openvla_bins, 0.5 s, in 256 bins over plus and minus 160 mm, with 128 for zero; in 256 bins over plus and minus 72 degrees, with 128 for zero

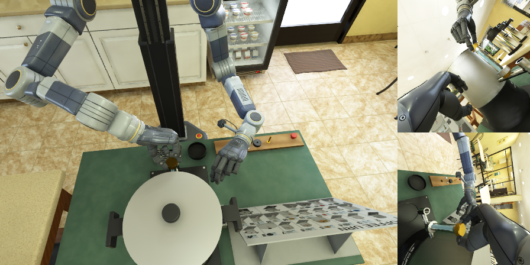R -78 83 591, 25 86 44, 86 -41 29, 15, tips 13 26 124, 15 67 125, 6 44 65, -10 40 58, -21 40 53. L 64 145 660, -31 95 7, 45 9 89, 35, tips 15 -21 124, 24 -71 126, 7 -72 125, -10 -40 66, -21 -39 60. Base. Camera 807, -2 -59 -81

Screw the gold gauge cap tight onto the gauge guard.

130 128 128 129 162 173 0 129 128 128 128 128 128 128 129 127 127 130 127 128 129 127 128 128 128 128 128 128 95 128 128 128 128 128 128 128 128 128 128 128 128 128 128 128 128 128 128
